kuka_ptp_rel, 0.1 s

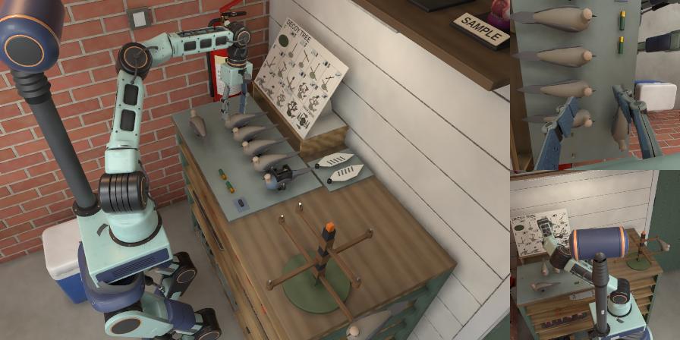R joints -69 54 -69 73 46 91 80, 476 303 187, -13 -8 -99, -95 -26 15, 68. Torso joints 327. Base. Camera 35 -785 1092, 30 63 -72, 90 -43 0

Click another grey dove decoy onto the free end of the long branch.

PTP_REL {A1 -1.50, A2 0.90, A3 0.39, A4 -0.19, A5 1.32, A6 0.04, A7 3.73}
SET_torso({t1 1.1})
